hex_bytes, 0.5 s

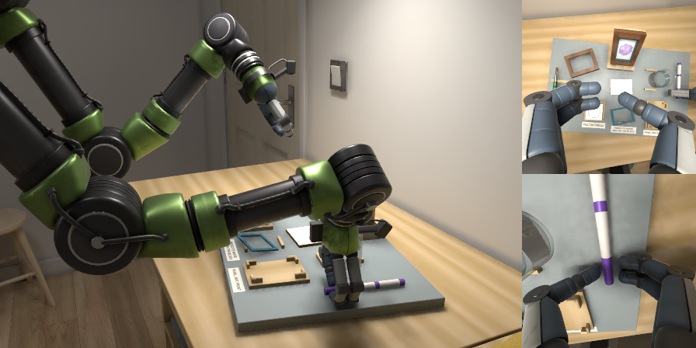R 117 440 720, 0 100 0, 19 0 -98, 21, tips 0 -19 128, 12 19 131, -12 19 131. L 52 231 990, 49 87 9, 18 0 -98, 22, tips 0 20 129, 12 -18 131, -12 -18 131. Base. Camera 1310, -1 30 95, 100 2 0

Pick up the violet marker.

8047FD8098078057FCEA08008497FF8007AC7FC8007AC7FC8037FE805800800800D30800800800800800800800800800800800800
